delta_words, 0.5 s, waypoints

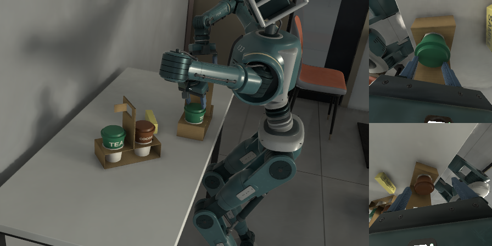R 145 708 1790, 13 95 -29, 92 -1 38, 102. L 116 764 1584, 22 91 36, -86 1 51, 60. Base. Camera 900, 4 48 88, 100 -9 0

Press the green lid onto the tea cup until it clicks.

R right 0 L left 12 up 37 near 28 tipnear 3 ccw 13 tipright 5 open 40 B500500500
